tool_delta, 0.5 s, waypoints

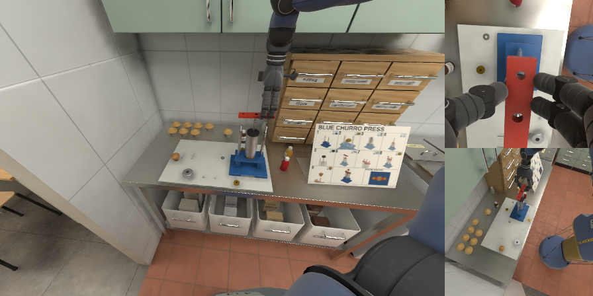R 178 284 566, 0 100 0, -12 0 -99, 26, tips 0 -24 176, 15 25 177, -15 25 178. Base. Head -14 40. Camera 632, 0 65 76, 100 0 0

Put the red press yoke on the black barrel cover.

R500499526500496499485t500518493i500487496m500484495 B500500500
